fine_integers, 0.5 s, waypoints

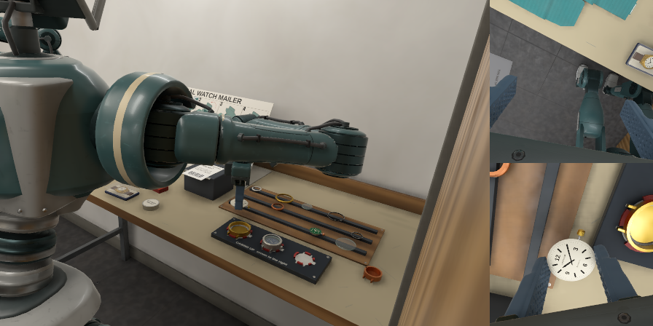R 387 -255 53, 0 1 -100, -96 -27 0, 47. L 342 293 224, 0 0 -100, 0 -100 0, 110. Base. Camera -388 -502 486, 89 27 -37, 32 -95 7
38706,-25545,5334,-24980,18933,36,4749,34177,29288,22440,31414,0,-5,11000,0,0,0

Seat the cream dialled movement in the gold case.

30499,-28746,5334,-24934,19033,80,4380,34169,29286,22445,31416,1,1,11000,9,-2,1
